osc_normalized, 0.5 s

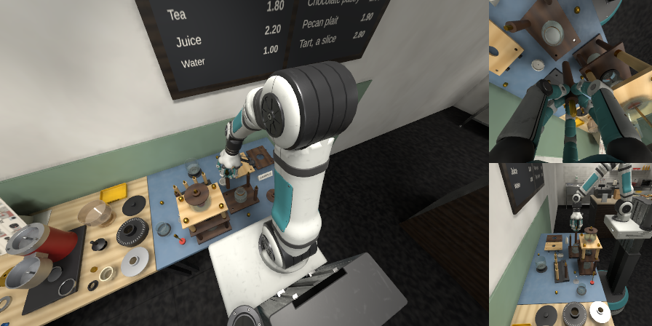R 451 41 317, 1 23 -97, 2 97 23, 16, tips 0 -16 146, 15 -5 145, 10 13 146, -10 13 146, -14 -5 146. Base. Head -25 52. Camera 10 155 972, 56 -26 -79, -42 -91 0

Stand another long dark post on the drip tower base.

[-0.324, -0.126, -0.286, 0.009, -0.006, 0.012, 0.98, 0.000, -0.014, 0.015, 0.025, -0.009, 0.031, 0.009, 0.027, 0.021, -0.012, 0.021, 0.021, -0.023, -0.012, 0.022, 0.000, 0.000, 0.000, 0.000, 0.000]
